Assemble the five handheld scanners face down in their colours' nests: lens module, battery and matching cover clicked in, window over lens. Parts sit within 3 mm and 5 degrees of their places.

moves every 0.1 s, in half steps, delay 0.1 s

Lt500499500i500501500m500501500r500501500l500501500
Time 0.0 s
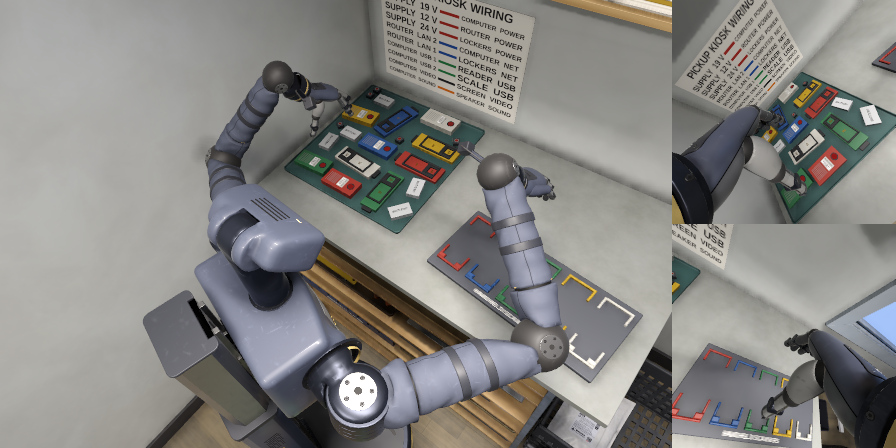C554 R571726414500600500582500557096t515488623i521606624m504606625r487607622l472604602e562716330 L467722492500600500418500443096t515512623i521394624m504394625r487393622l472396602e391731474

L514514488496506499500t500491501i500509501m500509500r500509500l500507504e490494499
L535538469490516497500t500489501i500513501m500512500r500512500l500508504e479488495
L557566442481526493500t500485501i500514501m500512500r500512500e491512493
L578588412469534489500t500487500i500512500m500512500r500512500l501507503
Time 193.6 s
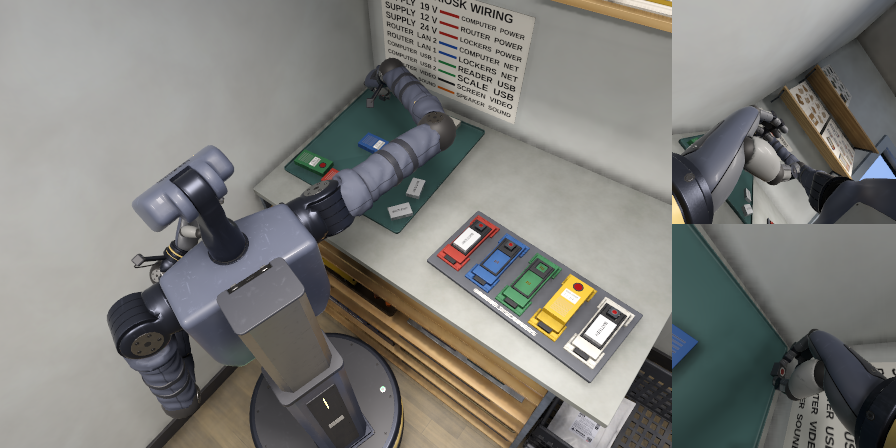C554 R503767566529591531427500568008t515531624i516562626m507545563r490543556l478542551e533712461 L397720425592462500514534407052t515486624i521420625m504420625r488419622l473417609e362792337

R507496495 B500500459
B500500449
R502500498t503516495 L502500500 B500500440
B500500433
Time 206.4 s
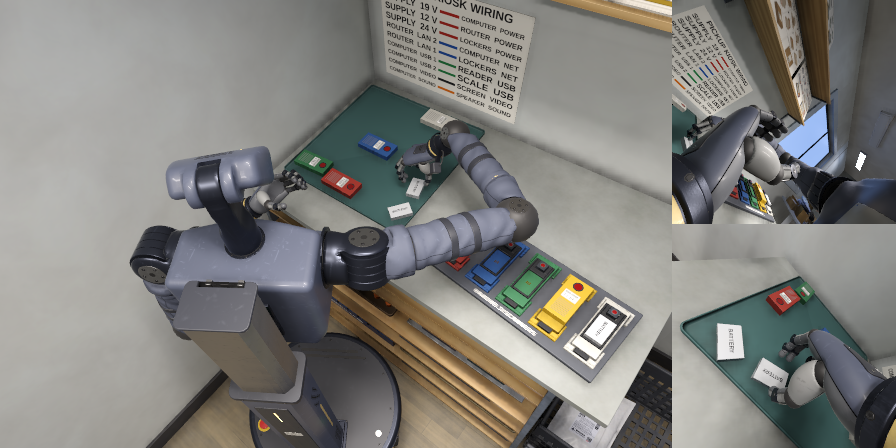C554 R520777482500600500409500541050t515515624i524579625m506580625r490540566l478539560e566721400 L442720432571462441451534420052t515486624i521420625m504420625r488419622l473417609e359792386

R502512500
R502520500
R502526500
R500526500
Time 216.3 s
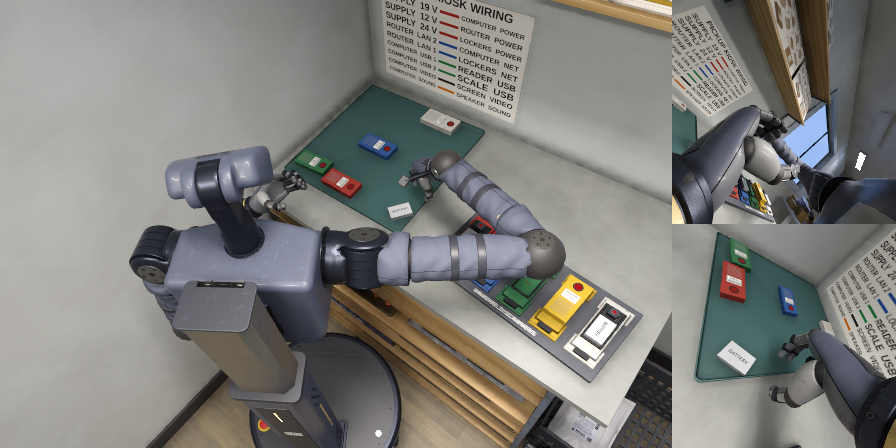C554 R521768464500600500470500595047t515516624i524578625m506578625r490540566l478539560e570711373 L442720432571462441451534420052t515486624i521420625m504420625r488419622l473417609e359792385

R445542490500510500500
R467534493500506500500
R486520496
R496506497
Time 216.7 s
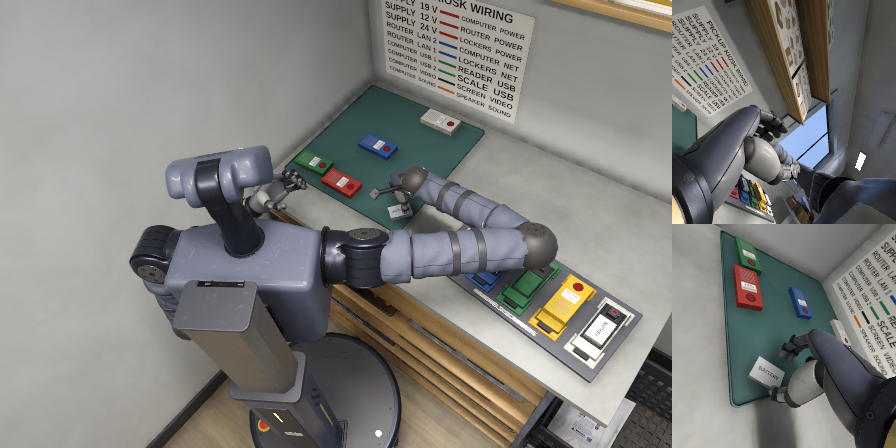C554 R508776462501600500478500598047t515516624i524578625m506578625r490540566l478539560e570717381 L442720432571462441451534420052t515486624i521420625m504420625r488419622l473417609e359792385

hold
hold
R500508502
R497518504
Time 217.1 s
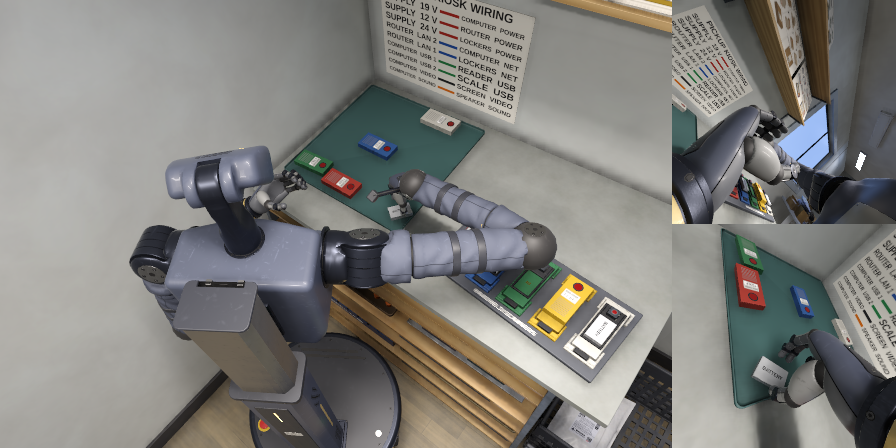C554 R508777461500600500479500598047t515516624i524578625m506578625r490540566l478539560e570717381 L442720432571462441451534420052t515486624i521420625m504420625r488419622l473417609e359792385

R498526502
R500528500
R500524500
R500518500
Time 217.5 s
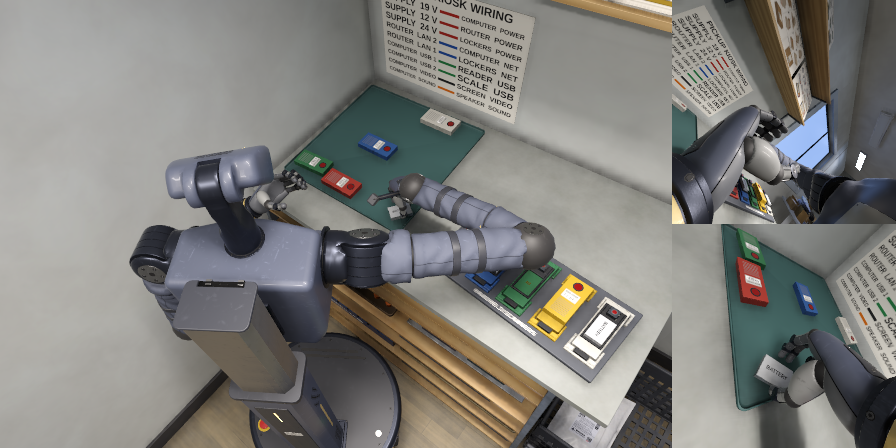C554 R508783462500600500479501598047t515516624i524578625m506578625r490540566l478539560e569719382 L442720432571462441451534420052t515486624i521420625m504420625r488419622l473417609e359792385

R500510500
hold
hold
Rt500504500i500496500m500496500
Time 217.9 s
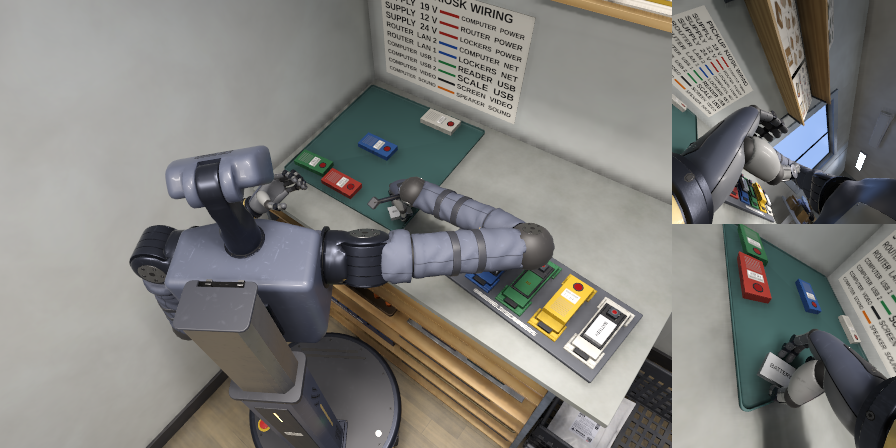C554 R508785462500600500479500598047t515516624i524578625m506578625r490540566l478539560e569720383 L442720432571462441451534420052t515486624i521420625m504420625r488419622l473417609e359792385

Rt500505500i500495500m500490500
Rt500505500i500495500m500496500
Rt500505500i500495500m500496500
Rt500499500i500495500m500502500
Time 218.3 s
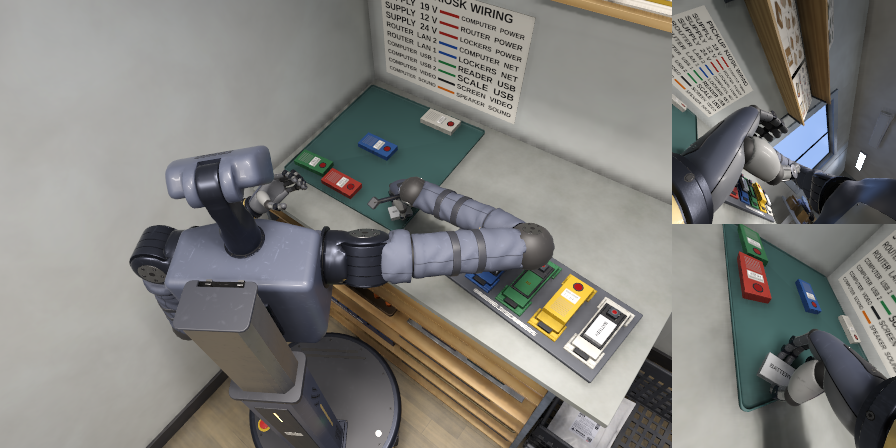C554 R508785462500600500479500598038t515519625i524573625m506572625r490540566l478539560e569720383 L442720432571462441451534420052t515486624i521420625m504420625r488419622l473417609e359792385

Rt500504499i500498499m500497499
Rt501513497i499494498m500493498r500500498l501501498
Rt502523495i499491498m499489497r500500497
Rt502523494i498490498m499489497l501501497
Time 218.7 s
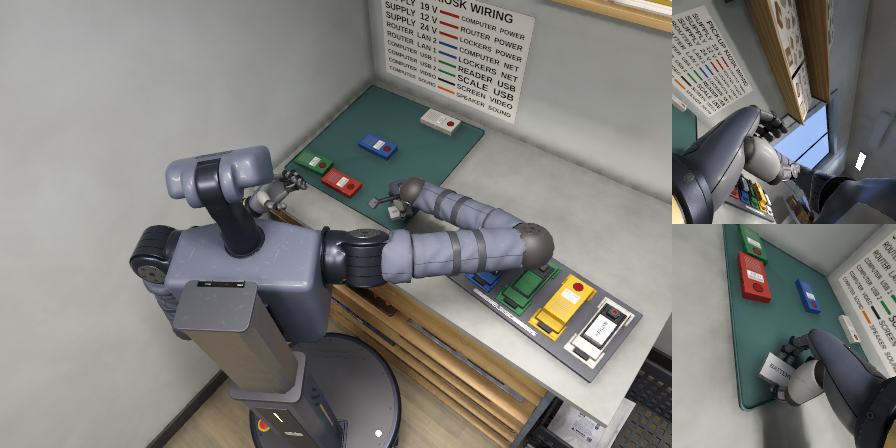C554 R508785462500600500479500598036t515520624i524571625m507571625r490540565l479539559e569720383 L442720432571462441451534420052t515486624i521420625m504420625r488419622l473417609e359792385

Ri499489498m499489497r500500497
Rt502522494r500500497l501500498
Ri499488497m500488496l500500498
Rr500500497l500500498
R500496500
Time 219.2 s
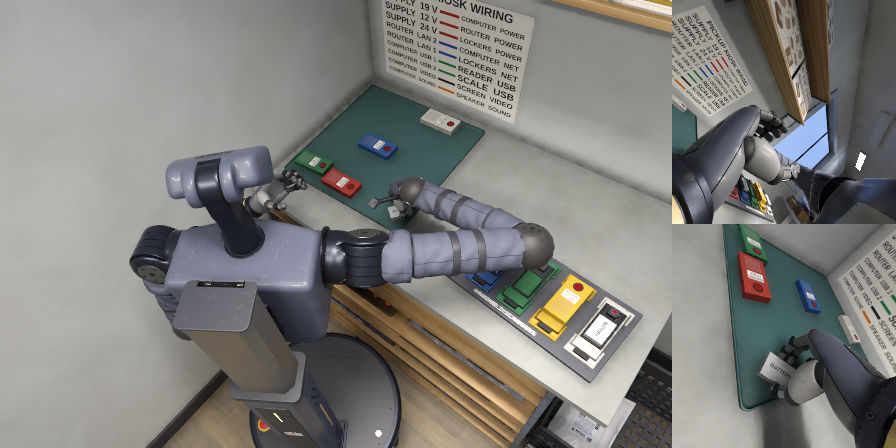C554 R508785462500600500479500598034t515522624i524571625m506571625r490540561l479540555e569720382 L442720432571462441451534420052t515486624i521420625m504420625r488419622l473417609e359792385

R500480500t501522494r500501497l500501498
R502458500
R511436496
R526424490500496502500r500501498l500501498
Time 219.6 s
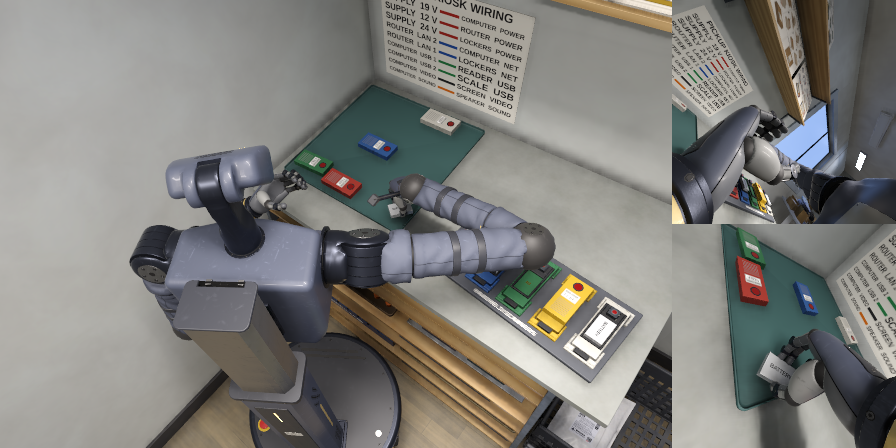C554 R508780462500600500479500598034t515521624i524571625m506571625r490541558l478541553e569718382 L442720432571462441451534420052t515486624i521420625m504420625r488419622l473417609e359792385

R552438479500492500500
R573460470500488500500
R592480463500484502500r500501499e488448401
R604494455500482502500
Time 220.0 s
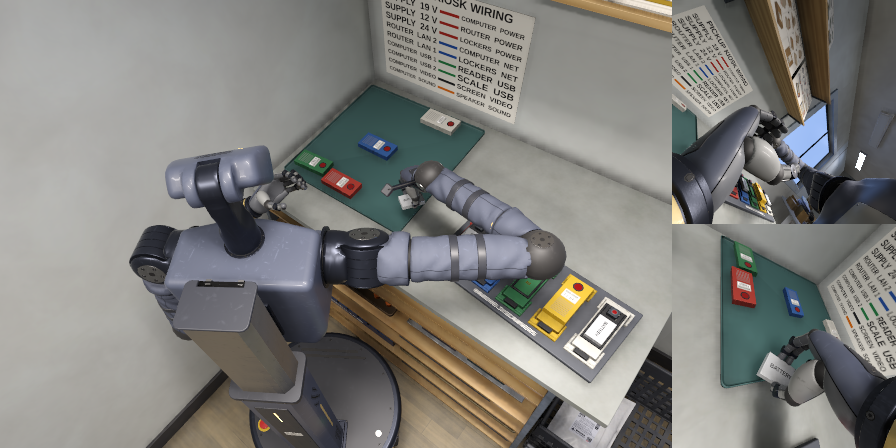C554 R518767458500600500473500596034t515521624i524571625m506571625r490542556l478542551e569708368 L442720432571462441451534420052t515486624i521420625m504420625r488419622l473417609e359792385

R609500449502482500500
R608500441500480500500
R603500434500480500500e473488435
R596500427500480500500
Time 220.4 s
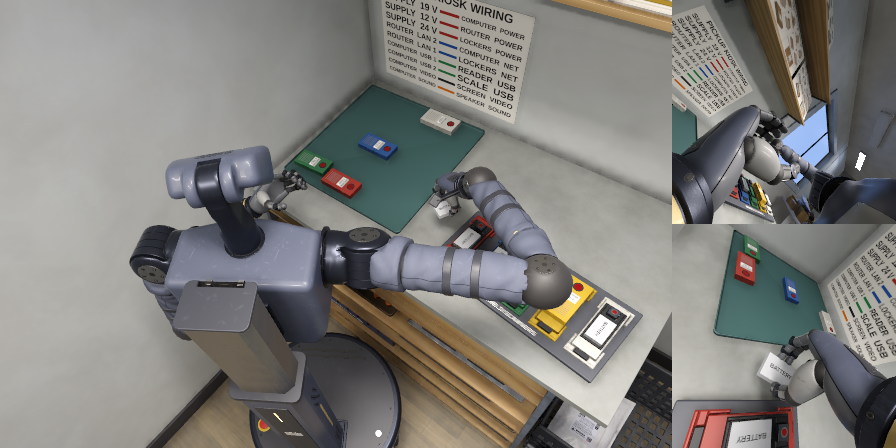C554 R542767446500600500461500592034t515521624i524571625m506571625r490543556l478542551e564698349 L442720432571462441451534420052t515486624i521420625m504420625r488419622l473417609e359792385

R589500420500480500500
R584498413500480500500
R576498408498480498500
R571500403498480498500
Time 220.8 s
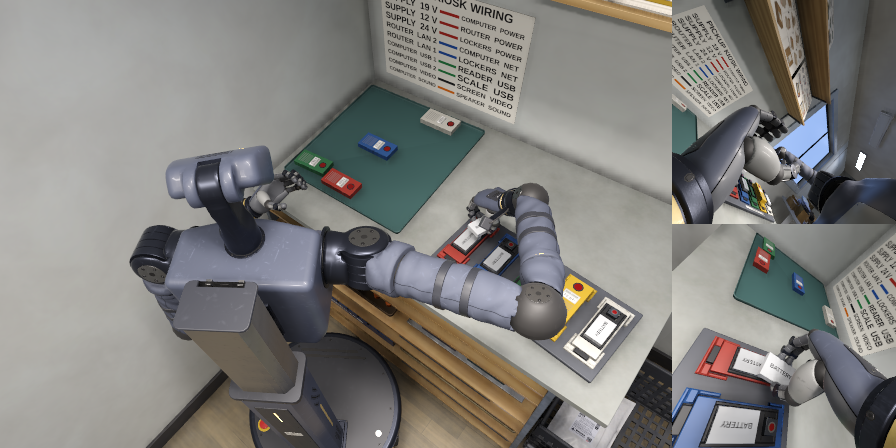C554 R562767429499600501448499585034t515521624i524571625m506571625r490543556l478542551e558699336 L442720432571462441451534420052t515486624i521420625m504420625r488419622l473417609e359792385

R565504401498480500500
R559506400498480500500
R550514410498482500500
R539522427498486500500
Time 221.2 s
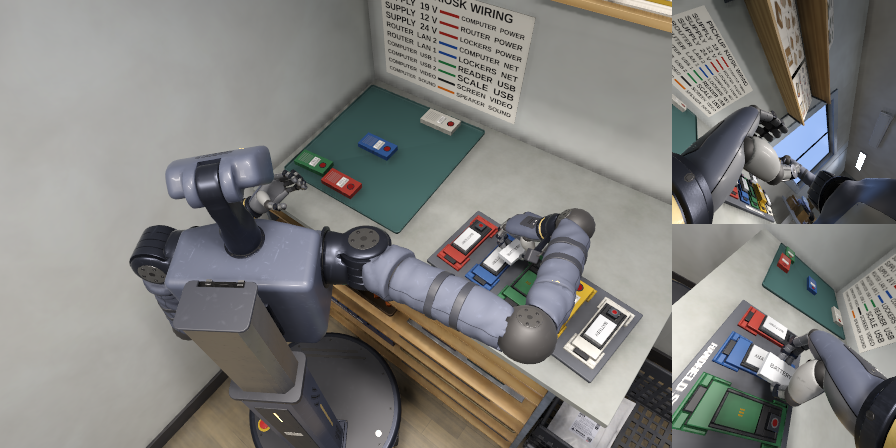C554 R577768405500600501435499576034t515521624i524571625m506571625r490543556l478542551e552701326 L442720432571462441451534420052t515486624i521420625m504420625r488419622l473417609e359792385

R525524451498490500500
R515518470
R506510487
R503502496498498498500
